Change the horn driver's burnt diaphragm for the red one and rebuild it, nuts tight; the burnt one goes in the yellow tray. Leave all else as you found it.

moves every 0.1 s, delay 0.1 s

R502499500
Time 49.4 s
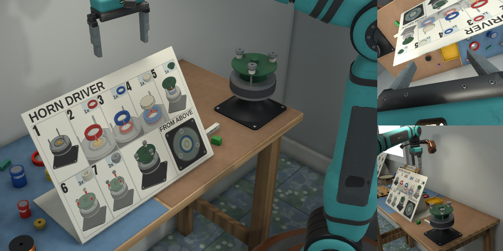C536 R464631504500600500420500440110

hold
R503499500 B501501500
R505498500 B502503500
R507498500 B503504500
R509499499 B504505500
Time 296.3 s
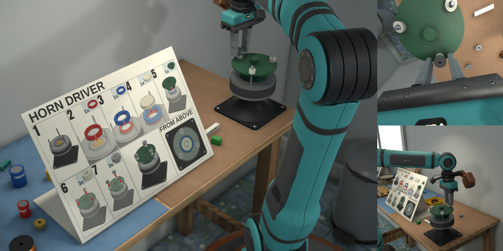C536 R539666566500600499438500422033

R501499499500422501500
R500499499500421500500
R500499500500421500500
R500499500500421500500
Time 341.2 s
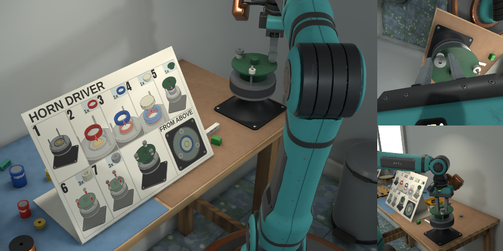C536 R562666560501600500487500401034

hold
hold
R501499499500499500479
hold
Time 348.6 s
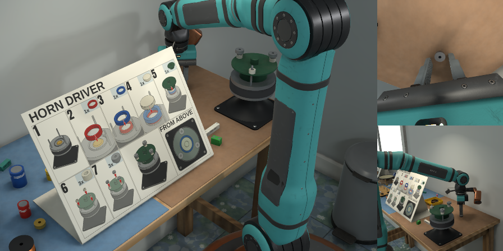C536 R494702579500600500400500493036

R501514499
R500516499
R500513499
R500508500
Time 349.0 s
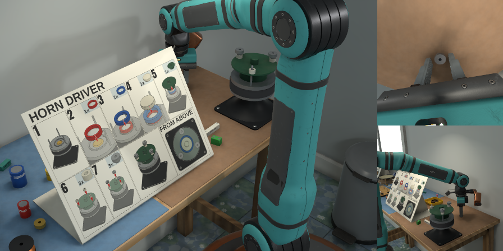C536 R494705579500600500400500493036

hold
hold
hold
R500499499500500500477
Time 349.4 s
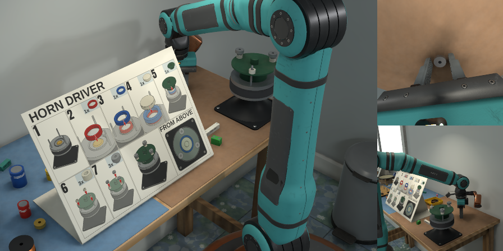C536 R494707579500600500400500493036

hold
hold
R501499499
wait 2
R500490499
R501479499500499500500
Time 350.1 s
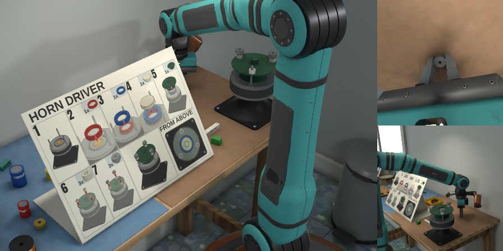C536 R494707579500600500400500493024

R504459496500493500500
R510443493500485500500
R520428486500469500500
R529420480500455500500
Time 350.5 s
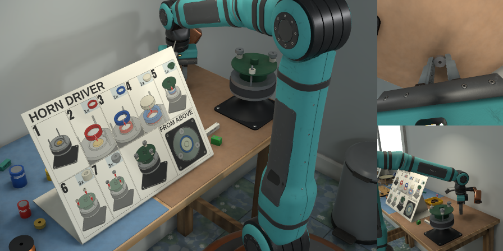C536 R496695578500600500401500485024

R537416474500442500500
R542418471500435500500
R543427470500432500500
R544439470499431500500
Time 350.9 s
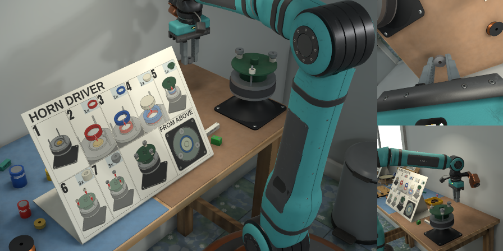C536 R505674572500600500421500438024

R543458470499432499500
R543474470499432499500
R543487470500432499500
R543495470499432500500
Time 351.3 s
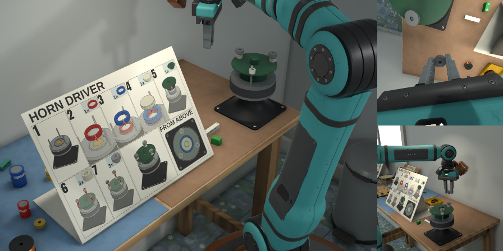C536 R520658561500600500491500400024

R543498471499432500500
R542499471499433500500
R541501472500434499500
R541504471500435499500
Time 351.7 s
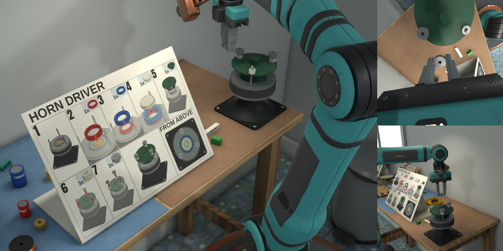C536 R533657553499600500560500420024

R537510474500442499500
R530515479499453499500
R521516486499467499500
R512512492
